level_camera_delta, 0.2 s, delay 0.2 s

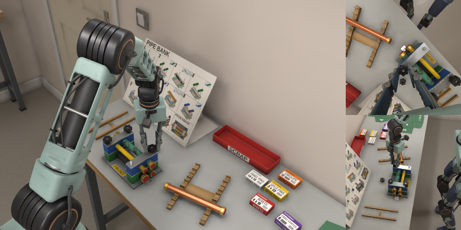R -71 852 892, 0 100 0, -98 0 -21, 29. Base. Camera 974, 0 63 78, 100 0 0

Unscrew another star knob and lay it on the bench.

R500500499500393501492 B500500500
